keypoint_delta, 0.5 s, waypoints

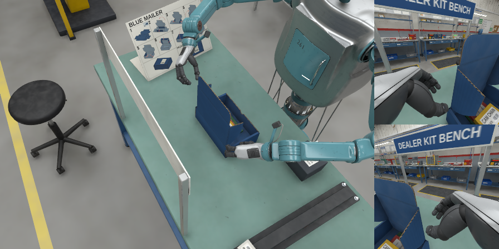R 25 918 849, 40 73 -56, -81 0 -59, 28, tips 15 25 124, 21 68 125, 4 69 125. L 186 969 560, -23 75 62, 94 0 34, 38, tips 15 -20 125, 21 -74 126, 4 -74 125. Base. Camera 1135, 0 83 56, 100 0 0

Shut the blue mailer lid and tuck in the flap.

R554394464461527506465520516t499501500i500499500m500499500 L487544508598517482478518492t500532498i500469498m500468499 B500500500
